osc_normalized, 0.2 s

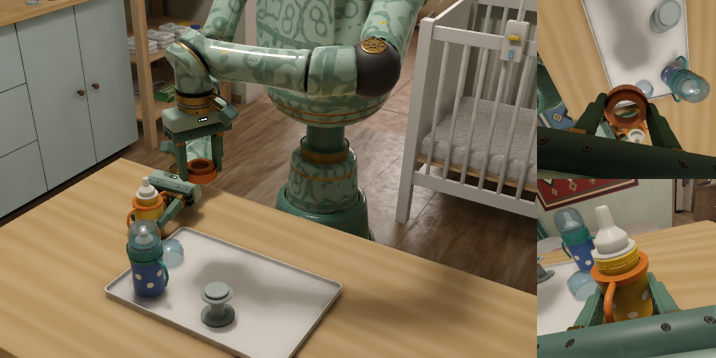R 538 76 44, 86 47 -20, 48 -88 0, 53. L 490 215 207, -1 1 -100, 100 -8 -1, 56. Base. Camera 979 1089 763, -51 -70 -50, -81 59 1

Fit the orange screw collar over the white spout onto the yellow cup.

[0.000, 0.000, 0.000, 0.000, 0.000, 0.000, 0.21, 0.077, -0.244, -0.023, 0.007, 0.000, 0.092, 0.16, 0.000, 0.000, 0.000]
